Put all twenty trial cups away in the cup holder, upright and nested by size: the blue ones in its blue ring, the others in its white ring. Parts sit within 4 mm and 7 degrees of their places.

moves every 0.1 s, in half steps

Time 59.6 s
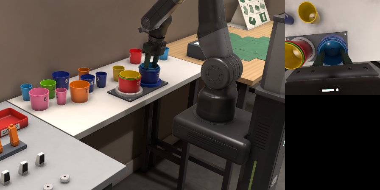C525 R517649642488599510561500579050e554515592

hold
R500500500500500500497
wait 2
R501500499500500500497
hold
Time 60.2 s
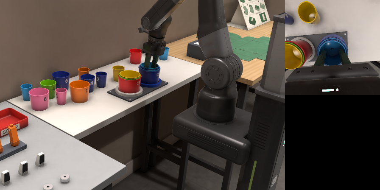C525 R517649643488599509561500579044e554515593

hold
R500486500
R500464500
R496446496
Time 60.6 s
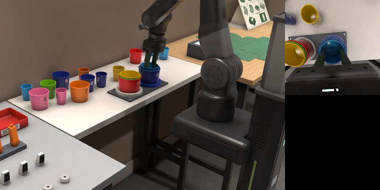C525 R517644643488599509561500579044e556514590

R484438488501500501497
R463450472
R440472456
R421490444
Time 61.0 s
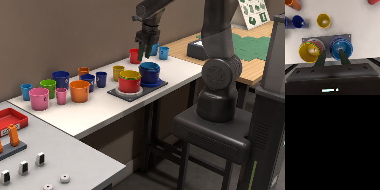C525 R507635635488599510562499579041e561512583

R414500437497500500500
R412502436
R412504436
R412504436
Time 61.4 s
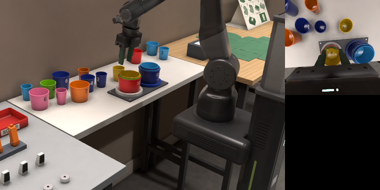C525 R488636622488599510562499579041e553514581

R412504436
R412508436
R411510437
R411512437
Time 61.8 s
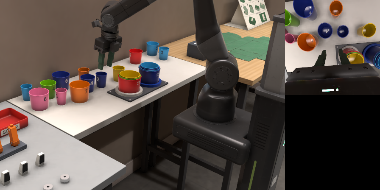C525 R468637608488599510562499579041e541517578

R414516437
R418520441
R427526446
R445530460
